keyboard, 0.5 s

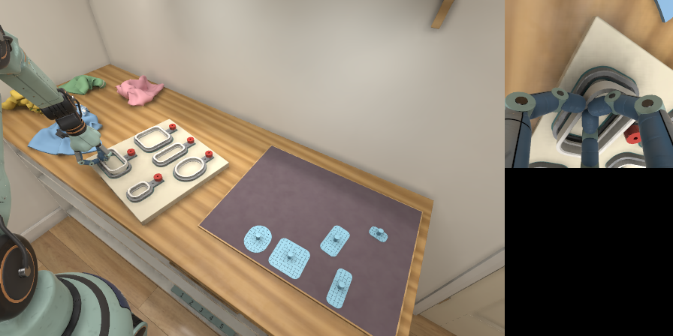R -519 680 668, 9 99 10, 67 -13 73, 2, tips 0 -13 133, 5 5 132, -5 5 132. Base. Camera 1551, 3 72 69, 100 -4 0

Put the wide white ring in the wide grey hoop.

> a1 f11 k1 z8
